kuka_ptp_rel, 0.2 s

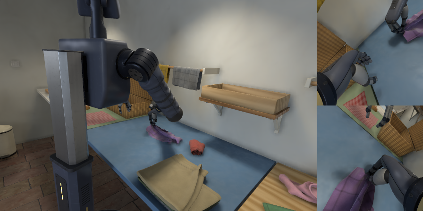R joints 40 11 -53 69 58 -61 -38, 541 27 59, -2 -3 -100, 27 96 -3, 0, tips 11 38 125, 17 51 125, 4 51 126, -13 47 122, -27 49 110. L joints 50 67 -82 110 34 -31 43, 501 261 120, 10 -4 -99, -90 41 -11, 49, tips 15 -15 124, 21 -79 125, 4 -79 125, -12 -80 121, -28 -82 109. Torso joints 817. Base. Camera -486 -649 556, 82 50 -27, 53 -84 5

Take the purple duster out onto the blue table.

R: PTP_REL {A1 1.39, A2 -4.53, A3 -1.31, A4 -6.85, A5 -1.50, A6 1.60, A7 -0.76}
L: PTP_REL {A1 -0.74, A2 0.59, A3 -0.15, A4 -0.56, A5 -0.36, A6 1.38, A7 -0.12}
L: GRIP(49.8)
